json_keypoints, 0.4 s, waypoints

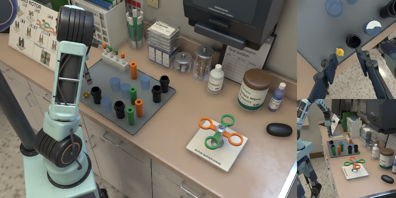R 174 426 153, 7 -1 -100, 15 -99 2, 47. Base. Camera 145 -570 1077, 20 63 -75, 94 -33 -3
{"arm": {"points": [165.8, 426.9, 273.0, 169.3, 459.3, 152.8, 179.4, 393.3, 153.9]}, "base": [0.0, 0.0, 0.000]}

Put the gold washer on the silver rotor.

{"arm": {"points": [137.5, 451.4, 186.7, 140.9, 485.8, 67.0, 152.4, 420.0, 67.0]}, "base": [-0.2, 0.0, 0.000]}
